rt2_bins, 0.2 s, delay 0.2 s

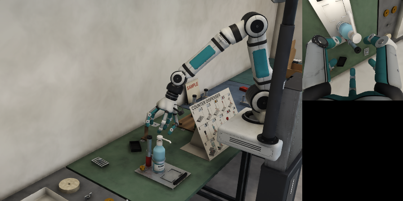R 411 330 220, 16 35 -92, 93 27 27, 98, tips 0 -57 147, 53 -18 147, 33 46 147, -33 46 147, -54 -18 147. Base. Camera -439 1542 943, 55 -75 -37, -79 -61 3

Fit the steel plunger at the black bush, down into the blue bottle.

0 142 113 127 150 133 102 76 128 128 128 128 128 128 128 128 128 128 128 128 128 128 128 128 128 128
